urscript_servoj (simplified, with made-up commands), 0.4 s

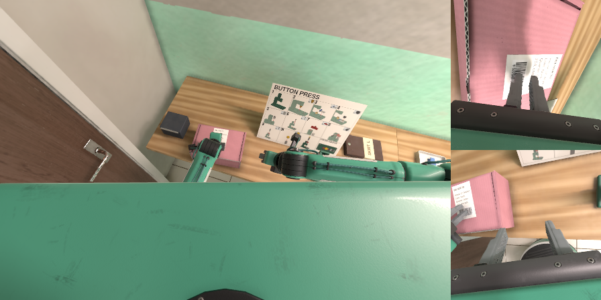R joints 35 52 -86 124 11 -66 100, 414 -183 992, 47 12 -87, -18 -96 -23, 60. L joints -1 -7 -21 87 -15 -53 104, 544 33 887, 57 -11 -81, 80 -15 58, 12. Torso joints 926. Base. Camera 114 -2 1695, 43 0 -90, 0 -100 0
right: servoj([0.6024, 0.9056, -1.4967, 2.1629, 0.1869, -1.1455, 1.7391])
right: rq_move(116)
left: servoj([-0.0189, -0.1189, -0.3735, 1.5097, -0.2533, -0.9261, 1.8096])
left: rq_move(228)
set_torso([0.926])
set_base([0.000, 0.000, 0.0000])

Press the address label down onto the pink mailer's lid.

left: servoj([-0.0213, -0.1214, -0.3718, 1.5205, -0.2531, -0.9348, 1.8051])
